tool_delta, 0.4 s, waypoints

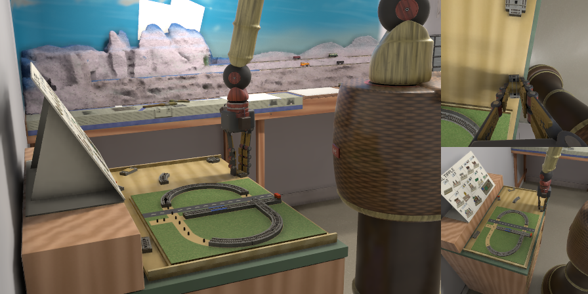R 44 437 1420, 0 100 0, 85 0 52, 23. Base. Camera 468, -1 25 97, 100 3 0

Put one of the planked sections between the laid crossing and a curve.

R499499490500500500490 B500500500
